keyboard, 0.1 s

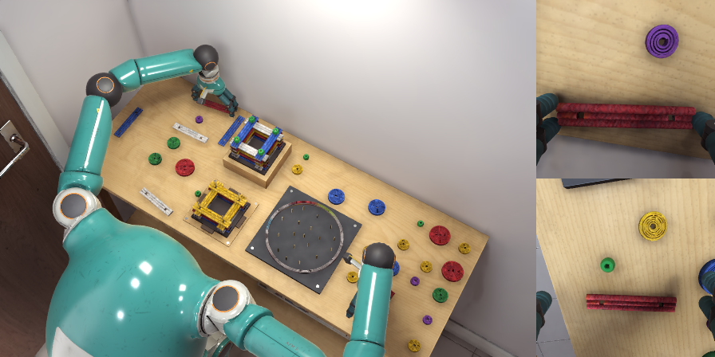R 220 1540 505, 0 100 1, 61 0 79, 126, tips 0 -74 145, 12 73 146, -12 73 146. L -202 1592 1136, 1 100 3, -92 -1 40, 115, tips 0 67 146, 12 -65 146, -12 -65 147. Base. Camera 1612, -2 88 48, 100 2 0

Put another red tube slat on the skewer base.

R> d7 f2 s3 e1 L> a3 r7 s8 e1 x15
